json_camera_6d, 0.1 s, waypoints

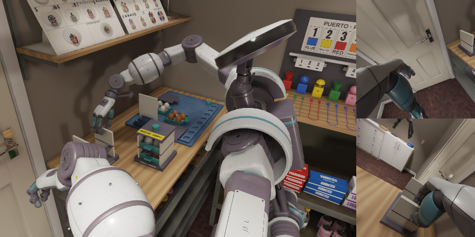R -383 59 1359, -11 90 42, -52 30 -80, 24, tips 21 36 153, 29 80 154, 6 80 155. L -338 253 769, -6 86 51, 96 20 -22, 119, tips 22 14 152, 30 -130 154, 6 -130 154. Base. Camera 931, 5 -86 -51
{"right": {"position": [-0.383, 0.059, 1.359], "rotation": [0.848, 0.306, -0.432, -0.517, 0.304, -0.800], "gripper": 0.024, "thumb": [0.021, 0.036, 0.153], "index": [0.029, 0.080, 0.154], "middle": [0.006, 0.080, 0.155]}, "left": {"position": [-0.338, 0.253, 0.769], "rotation": [0.289, -0.472, 0.833, 0.955, 0.201, -0.217], "gripper": 0.119, "thumb": [0.022, 0.014, 0.152], "index": [0.030, -0.130, 0.154], "middle": [0.006, -0.130, 0.154]}, "base": [0.000, 0.000, 0.000]}

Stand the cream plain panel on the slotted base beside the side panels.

{"right": {"position": [-0.382, 0.058, 1.360], "rotation": [0.848, 0.317, -0.425, -0.515, 0.298, -0.804], "gripper": 0.025, "thumb": [0.021, 0.035, 0.153], "index": [0.029, 0.080, 0.154], "middle": [0.006, 0.081, 0.155]}, "left": {"position": [-0.338, 0.253, 0.770], "rotation": [0.294, -0.473, 0.831, 0.954, 0.194, -0.228], "gripper": 0.119, "thumb": [0.022, 0.014, 0.152], "index": [0.030, -0.130, 0.154], "middle": [0.006, -0.130, 0.154]}, "base": [0.000, 0.000, 0.000]}
